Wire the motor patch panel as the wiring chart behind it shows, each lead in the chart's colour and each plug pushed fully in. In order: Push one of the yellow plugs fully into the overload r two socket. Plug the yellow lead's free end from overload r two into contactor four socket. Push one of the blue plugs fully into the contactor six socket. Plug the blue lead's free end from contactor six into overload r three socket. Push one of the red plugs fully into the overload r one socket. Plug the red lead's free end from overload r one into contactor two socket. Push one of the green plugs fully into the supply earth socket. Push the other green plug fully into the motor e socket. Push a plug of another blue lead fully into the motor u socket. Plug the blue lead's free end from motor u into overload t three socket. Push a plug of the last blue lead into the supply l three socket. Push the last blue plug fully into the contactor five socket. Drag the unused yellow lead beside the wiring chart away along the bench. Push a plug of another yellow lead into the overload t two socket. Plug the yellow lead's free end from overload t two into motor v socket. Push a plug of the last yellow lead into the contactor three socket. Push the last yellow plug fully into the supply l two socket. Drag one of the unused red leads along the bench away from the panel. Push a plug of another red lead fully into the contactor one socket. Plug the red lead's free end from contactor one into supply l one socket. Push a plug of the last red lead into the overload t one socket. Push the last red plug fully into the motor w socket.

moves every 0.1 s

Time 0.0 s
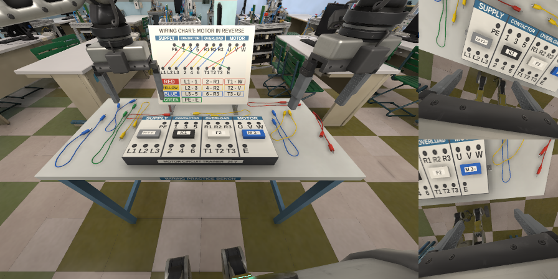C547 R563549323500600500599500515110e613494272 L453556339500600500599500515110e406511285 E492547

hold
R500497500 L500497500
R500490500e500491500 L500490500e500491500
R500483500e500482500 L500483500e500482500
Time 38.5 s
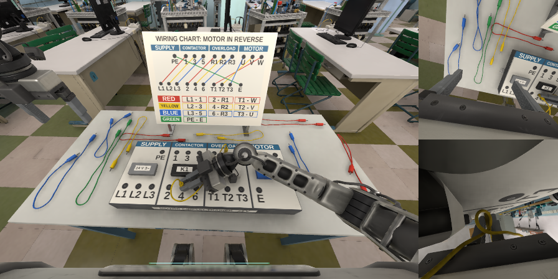C550 R480611294416547475529501404012e589590273 L401571325500600500600500501110e376526258 E500550

hold
R499499501 L500501500
R499498501
hold
hold
R500500500500500500500
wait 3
R500500500500500500510
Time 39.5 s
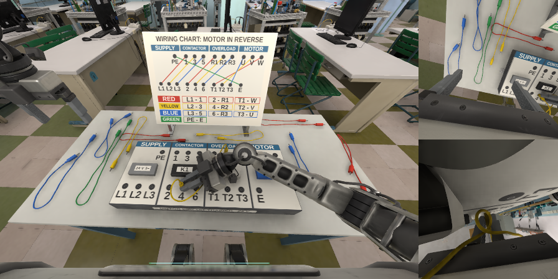C550 R480611294416548475529501404012e589590273 L401571325500600500600500501110e376526258 E500550

R500500500500500500509
hold
hold
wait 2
R502497501 L499501501501497500460
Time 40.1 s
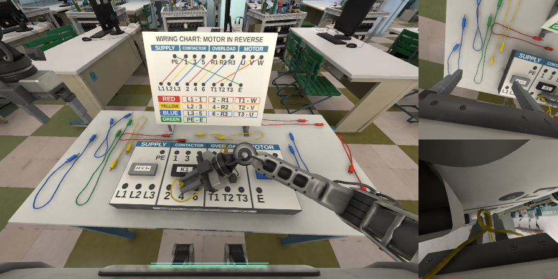C550 R480611294416548475529501404021e589590273 L401571325500600500600500501110e376526258 E500550

R505494503 L497502502502493500460
R511490504 L494504504504486499460
R516487505 L491507507506480499460
R522482507502500499500 L489509509507475498460
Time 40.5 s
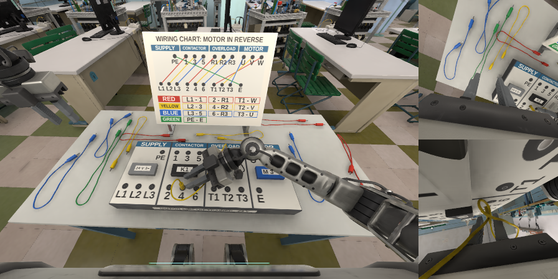C550 R484607296416548475529501404021e592588273 L399573326500600506598499520036e375527256 E500550

R526477507504499499500 L487510509508471497485
R531473508506497497500 L486511510508469496500
R533471509509495495500 L487511510508470495500
R537471510513492492500 L487511510509470494500
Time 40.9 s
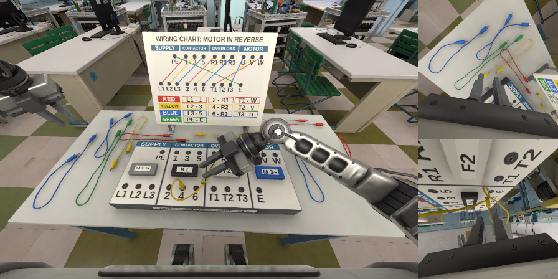C550 R497596300419554476533508406021e601579275 L393578331501599517580489559021e374529252 E500550

R542474511516490491500 L487511509509470493500
R547481512517489490500 L487510509508470492500
R551487513517488489500 L487510510508470491500
R554492514517486488500 L487510510508471491500
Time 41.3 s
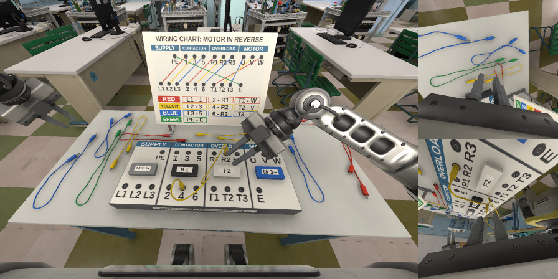C550 R519587306433572481552526419021e611567276 L387583335501595531540471587021e373531247 E500550

R557496514516485488500 L486511509508471490500
R558498515515485488500 L486511509509471488500
R559498515515485488500 L487510509509472487500
R558497515514484488500 L487510509508472487500
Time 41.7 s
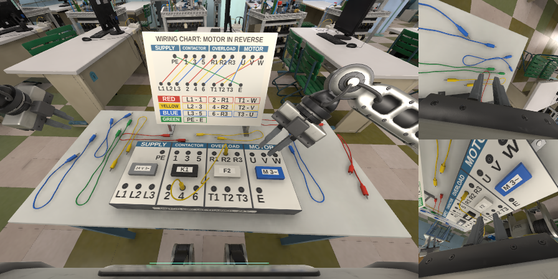C550 R544585312451586486573532439021e619557271 L381587339502590544495456590021e373533244 E500550

R559498515513483487500 L487511509508473486500
R559497516512483486500 L488512509508473485500
R559497516511483486500 L489512508508473484500
R559497516510482486500 L490513508508474483500
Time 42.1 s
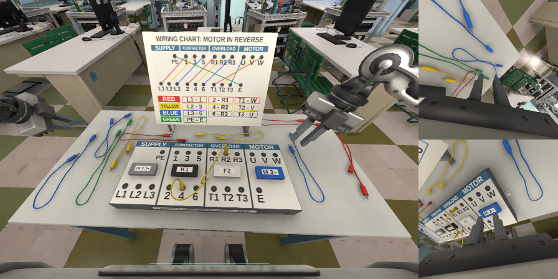C550 R569584319471595492591524465021e624550266 L376592343502584555451453574021e372533242 E500550

R558496515509481486500 L490514507508475482500
R556495514508482486500 L490514507508475481500
R553494513506484487500 L491514507508476481500
R544492512505486489500 L491514507508477480500
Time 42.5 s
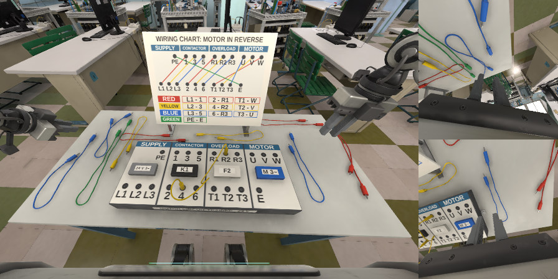C550 R593581325491600497599509491021e626546263 L372598346502576565418464545021e372534241 E500550

R534490510504489491500 L491514507508477479500
R522489506502493493500 L490514507507478479500
R513490503501496496500 L491515507507480479500
R505494502 L493518506506483482500
